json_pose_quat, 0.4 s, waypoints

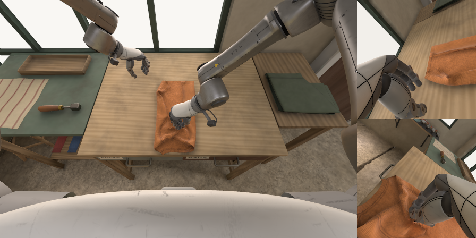R 437 -6 862, 1 0 -100, 6 100 0, 0, tips 18 50 133, 23 58 137, 6 47 133, -12 51 131. L 690 186 927, 0 0 -100, -60 80 0, 36, tips 14 -24 134, 25 -77 135, 6 -76 135, -11 -77 131. Base. Head 0 59. Camera 125 1 1446, 51 0 -86, 0 -100 0
{"right": {"position": [0.437, -0.006, 0.862], "rotation": [0.003, 0.029, 1.000, 0.001], "gripper": 0.000, "thumb": [0.018, 0.050, 0.133], "index": [0.023, 0.058, 0.137], "middle": [0.006, 0.047, 0.133], "ring": [-0.012, 0.051, 0.131]}, "left": {"position": [0.690, 0.186, 0.927], "rotation": [0.003, -0.316, 0.949, 0.000], "gripper": 0.036, "thumb": [0.014, -0.024, 0.134], "index": [0.025, -0.077, 0.135], "middle": [0.006, -0.076, 0.135], "ring": [-0.011, -0.077, 0.131]}, "base": [0.000, 0.000, 0.000], "head": [0.001, 1.028]}

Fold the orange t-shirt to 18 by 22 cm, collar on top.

{"right": {"position": [0.436, -0.023, 0.840], "rotation": [0.002, 0.018, 1.000, 0.002], "thumb": [0.021, 0.075, 0.121], "index": [0.021, 0.037, 0.127], "middle": [0.006, 0.043, 0.131]}, "left": {"position": [0.687, 0.193, 0.927], "rotation": [0.002, -0.339, 0.941, 0.000], "thumb": [0.014, -0.024, 0.133], "middle": [0.006, -0.077, 0.135], "ring": [-0.011, -0.077, 0.132]}}
